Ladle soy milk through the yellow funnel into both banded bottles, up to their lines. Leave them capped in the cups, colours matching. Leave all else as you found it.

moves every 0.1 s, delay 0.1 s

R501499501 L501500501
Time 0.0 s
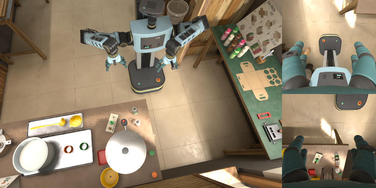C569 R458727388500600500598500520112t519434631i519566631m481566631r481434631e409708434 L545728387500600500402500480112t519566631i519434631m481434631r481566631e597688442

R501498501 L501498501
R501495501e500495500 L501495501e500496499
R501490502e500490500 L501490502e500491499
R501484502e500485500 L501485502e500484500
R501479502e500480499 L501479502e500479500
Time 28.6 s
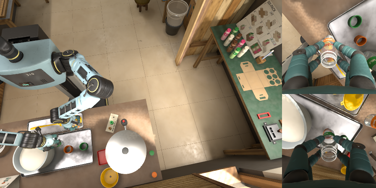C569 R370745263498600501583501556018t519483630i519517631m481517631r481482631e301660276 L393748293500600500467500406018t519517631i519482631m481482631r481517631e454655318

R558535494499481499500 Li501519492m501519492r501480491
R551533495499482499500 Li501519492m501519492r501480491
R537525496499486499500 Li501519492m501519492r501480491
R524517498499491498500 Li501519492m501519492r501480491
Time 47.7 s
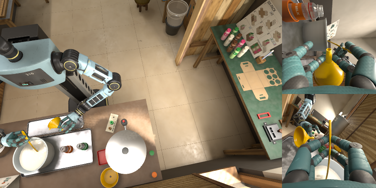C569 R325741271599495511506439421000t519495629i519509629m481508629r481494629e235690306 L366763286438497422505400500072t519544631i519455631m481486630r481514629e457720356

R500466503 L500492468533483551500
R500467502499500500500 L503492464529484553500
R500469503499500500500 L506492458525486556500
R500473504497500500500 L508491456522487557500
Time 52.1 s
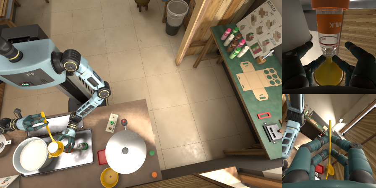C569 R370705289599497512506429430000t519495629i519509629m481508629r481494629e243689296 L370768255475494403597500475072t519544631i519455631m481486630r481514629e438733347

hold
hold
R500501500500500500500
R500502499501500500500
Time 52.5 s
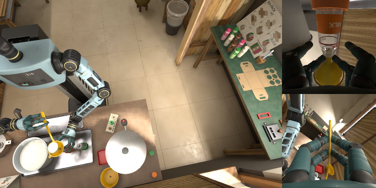C569 R370705289599497512506429430000t519495629i519509629m481508629r481494629e243689296 L370768255475493403597500475072t519544631i519455631m481486630r481514629e438733347

R500504496504500500500
R500504492508500500500
R501500485514500500500
R501494476520501500500
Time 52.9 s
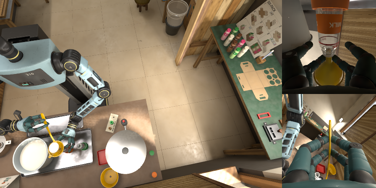C569 R370706287599496512507434425000t519495629i519509629m481508629r481494629e243689296 L370768255475494403597500475072t519544631i519455631m481486630r481514629e438733347

R501485464527501500500t500521487i500463468r500532477
R501479453534501500500
R501478441540500500500
R500481433544500500500
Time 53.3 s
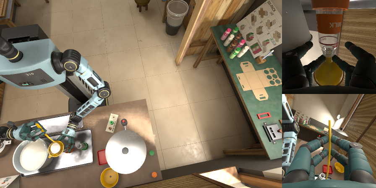C569 R370702274599493510506462408000t519495629i519509629m481508629r481494629e245685292 L370768255475493403597500475072t519544631i519455631m481486630r481514629e438733347

R500488429546501500500
R500496430545501501500
R501504436541501501500
R501509445536501500500
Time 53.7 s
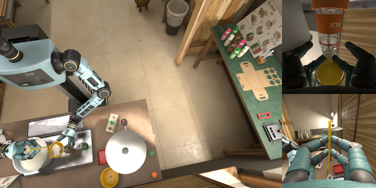C569 R371698251599490506507513401000t519494629i519509628m481508629r481494629e253678285 L370768255475494403597500475072t519544631i519455631m481486630r481514629e438733347

R501512457529501500500
R500512468523502500500
R500510479516502501500
R499507487510501500500
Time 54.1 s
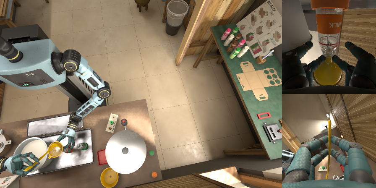C569 R371702236599489502507545411000t519494629i519509628m481508629r481494629e261678280 L370768255475494403597500475072t519544631i519455631m481486630r481514629e438733347

R498502495504501499500
R496497502499501498500
R490484514490501496500
R482471528480501495500
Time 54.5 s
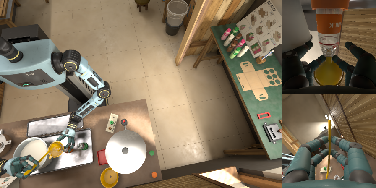C569 R370703234599487500506549413000t519494629i519509628m481508629r481494629e263678280 L370768255475494403597500475072t519544631i519455631m481486630r481514629e438733347

R471465548466501496500e456490526
R460468564453501498500e444488539
R449482569447501502500
R442499563447500506500
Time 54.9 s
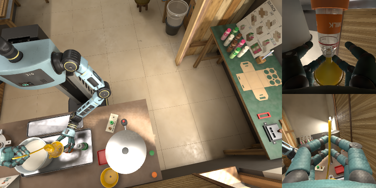C569 R360692249599485504505511401000t519494629i519509628m481508629r481494629e249676288 L370768255475493403597500475072t519544631i519455631m481486630r481514629e438733347

R438518544458499509500
R439534524470498510500
R444553506482498507500
R452571497491498503500
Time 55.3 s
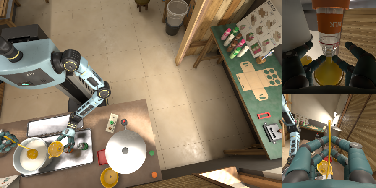C569 R339699263600497507506466406000t519494629i519509628m481508629r481494629e233675306 L370768255475493403597500475072t519544631i519455631m481486630r481514629e438733347

R463585495497498498500
R473590497499498496500e520527473
R483582500499499496500e524529471
R491567502499500497500e523527476
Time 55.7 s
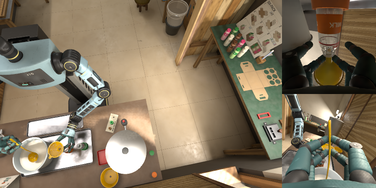C569 R327726261599495510507461408000t519494629i519509628m481508629r481494629e234681305 L370768255475494403597500475072t519544631i519455631m481486630r481514629e438733347

R497546505498500499500
R500529508496500500500
R501517515491500501500
R500510522485500501500
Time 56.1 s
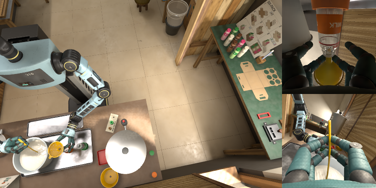C569 R325741262599493510506458409000t519494629i519509628m481508629r481494629e240689299 L370768255475494403597500475072t519544631i519455631m481486630r481514629e438733347

R500503526482500501500
R500495526481500500500
R501484521485500500500
R501474514490500500500
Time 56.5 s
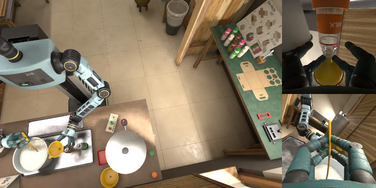C569 R325742270599495511506441419000t519494629i519509628m481508629r481494629e237689303 L370768255475493403597500475072t519544631i519455631m481486630r481514629e438733347

R503467508495500501500
R504463505497499502500
R508460504498499502500
R512458506498499502500
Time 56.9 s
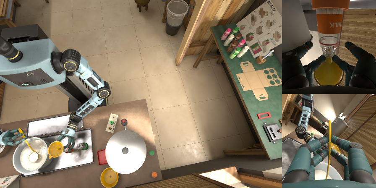C569 R326732272599498511507436423000t519494629i519509628m481508629r481494629e232684309 L370768255475493403597500475072t519544631i519455631m481486630r481514629e438733347

R520456510496500502500
R527455515494500501500
R536456520493500499500
R543459523493500498500
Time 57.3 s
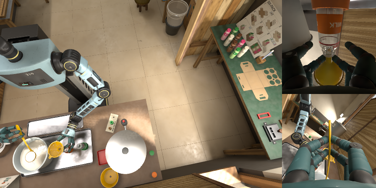C569 R332717276599500511509433426000t519494629i519509628m481508629r481494629e229680314 L370768255475493403597500475072t519544631i519455631m481486630r481514629e438733347

R549466523496500496500
R553474521498500495500e515503472
R555483520500499495500e521507464
R553491518500499496500e525511462
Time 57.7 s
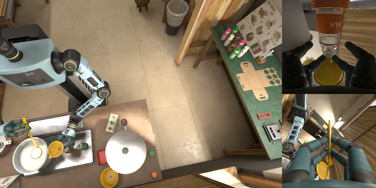C569 R349706283599497511506429429000t519494629i519509628m481508629r481494629e230680311 L370768255475493403597500475072t519544631i519455631m481486630r481514629e438733347

R548496516500500497500e525516467
R541499514e523517473
R532502511501500500500e520514479
R524504506503500502500
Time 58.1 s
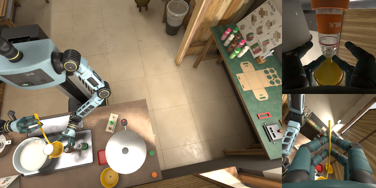C569 R364705287599493512504430429000t519494629i519509628m481508629r481494629e238684299 L370768255475494403597500475072t519544631i519455631m481486630r481514629e438733347

R516505498506500502500
R510504491510500502500
R506498480517501502500
R503490470523501502500
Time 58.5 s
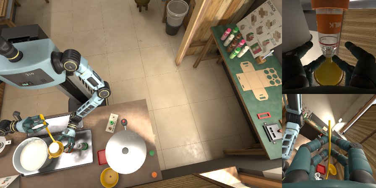C569 R370706286599495512506436423000t519494629i519509628m481508629r481494629e243686294 L370768255475494403597500475072t519544631i519455631m481486630r481514629e438733347

R502482457531500501500
R501477447538500501500
R501479436543500500500
R501484430546501500500
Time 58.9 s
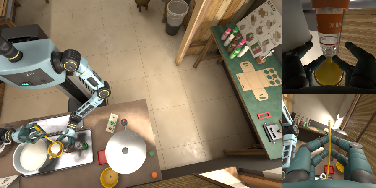C569 R370701271599493510507468405000t519494629i519509628m481508629r481494629e247680290 L370768255475494403597500475072t519544631i519455631m481486630r481514629e438733347

R501493429546501500500
R500501432544501501500
R500508441538501501500
R500511451532502500500
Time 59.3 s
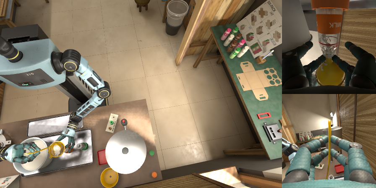C569 R371699247599489505507520402000t519494629i519509628m481508629r481494629e255674284 L370768255475494403597500475072t519544631i519455631m481486629r481514629e438733347

R500512463525502500500e523502488
R500512474519501500500e519502491
R500508484512501500500
R500506492507501501500
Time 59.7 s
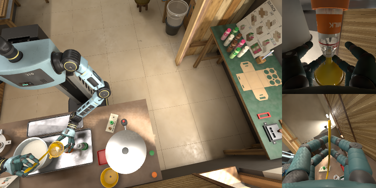C569 R371702235599489501507547412000t519494629i519509628m481508629r481494629e264674279 L370768255475494403597500475072t519544631i519455631m481486629r481514629e438733347

R500502497
R500501499502501500500
hold
hold
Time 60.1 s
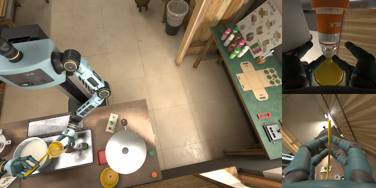C569 R371704233599489500506551414000t519494629i519509628m481508629r481494629e265674279 L370768255475493403597500475072t519544631i519455631m481486629r481514629e438733347

hold
hold
hold
hold
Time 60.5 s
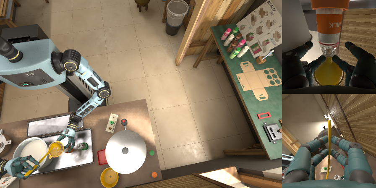C569 R371704233599489500506551414000t519494629i519509628m481508629r481494629e265675279 L370768255475493403597500475072t519544631i519455631m481486629r481514629e438733347

hold
hold
hold
hold
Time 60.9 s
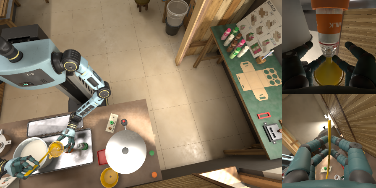C569 R371704233599489500506551414000t519494629i519509628m481508629r481494629e265675279 L370768255475493403597500475072t519544631i519455631m481486629r481514629e438733347

hold
hold
hold
R496492507496500498500
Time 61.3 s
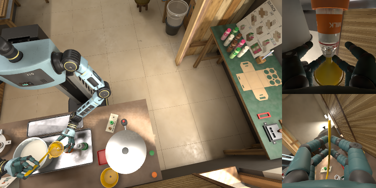C569 R371704233599489500506551414000t519494629i519509628m481508629r481494629e265675279 L370768255475493403597500475072t519544631i519455631m481486629r481514629e438733347

R490483514490500496500
R480471531479500494500i501464470
R471463547467500495500
R459469562454501498500
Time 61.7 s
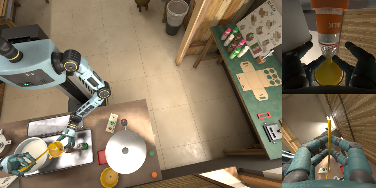C569 R367698238599485501507538408000t519494629i519509628m481508629r481494629e260674281 L370768255475493403597500475072t519544631i519455631m481486629r481514629e438733347

R450481569447501502500
R442499558451500506500
R438514538462498509500
R440531508481498509500
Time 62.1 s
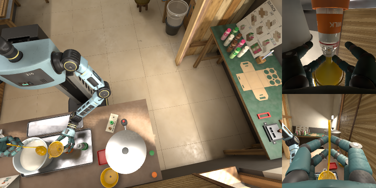C569 R349693258599490506505484401000t519494629i519509628m481508629r481494629e240672297 L370768255475493403597500475072t519544631i519455631m481486629r481514629e438733347

R444546483499498507500
R453563463514499503500
R462574454523500499500
R474575455526501496500
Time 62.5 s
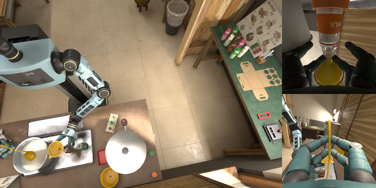C569 R331708253600496508507483402000t519494629i519509628m481508629r481494629e234674304 L370768255475494403597500475072t519544631i519455631m481486629r481514629e438733347

R484568462523501496500
R492550474517501497500
R497532485511501498500
hold
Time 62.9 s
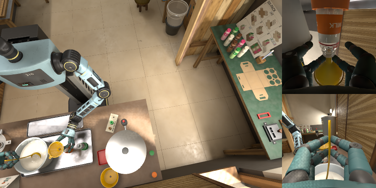C569 R325729240599490506507507400000t519494629i519509628m481508629r481494629e246684291 L370768255475494403597500475072t519544631i519455631m481486629r481514629e438733347

R500504498
R501495500
R501488500
R501482501500500501500
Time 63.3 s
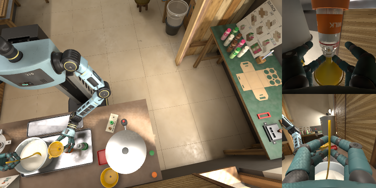C569 R325731239599489505506510401000t519494629i519509628m481508629r481494629e249687290 L370768255475494403597500475072t519544631i519455631m481486629r481514629e438733347

R501478501
R501477501
R501479502
R501483502
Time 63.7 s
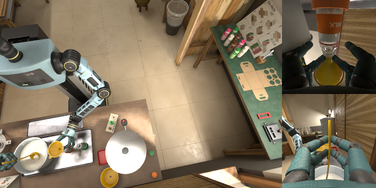C569 R325724239599490505506510401000t519494629i519509628m481508629r481494629e246683291 L370768255475493403597500475072t519544631i519455631m481486629r481514629e438733347

R502486502
R504486502500500501500
R508481503499500503500
R515467507498500504500e491480507
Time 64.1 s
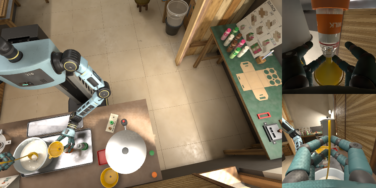C569 R326719239599491505506510401000t519494629i519509628m481508629r481494629e244681293 L370768255475494403597500475072t519544631i519455631m481486629r481514629e438733347

R523453515495500504500e487477511
R533443535484499502500e482477521
R542442556473498499500e478484526
R550454569468499496500e483495521
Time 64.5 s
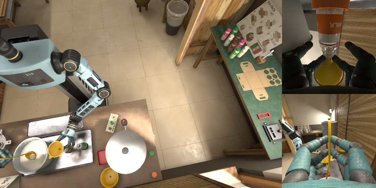C569 R334704245600495506506500400000t519494629i519509628m481508629r481494629e240674297 L370768255475493403597500475072t519544631i519455631m481486629r481514629e438733347

R556469569470499493500e493502508
R559484555480499492500
R558493538490499493500
R553499523498499495500
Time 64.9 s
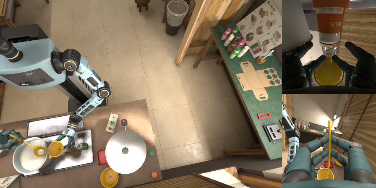C569 R352694266599490509505470405000t519494629i519509628m481508629r481494629e236673301 L370768256475493403597500475072t519544631i519455631m481486629r481514629e438733347

R545502513502500498500
R535504499508500501500
R525505483517500503500
R517508457531499504500
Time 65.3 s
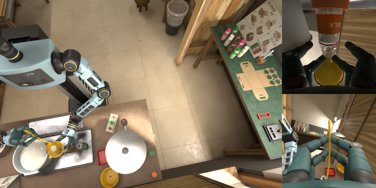C569 R367694269599488509505474404000t519494629i519509628m481508629r481494629e244677292 L370768255475493403597500475072t519544631i519455631m481486629r481514629e438733347

R511511435543499504500
R506515422549500503500e542489473
R503518423549501502500e545491474
R501517439540501501500
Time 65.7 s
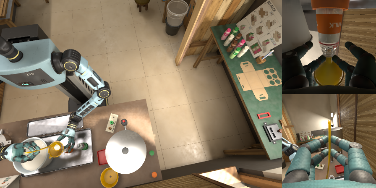C569 R371699248599489505507521403000t519494629i519509628m481508629r481494629e255674284 L370768255475494403597500475072t519544631i519455631m481486629r481514629e438733347

R500514458529501500500
R500509477517502500500
hold
R500501497503501500500
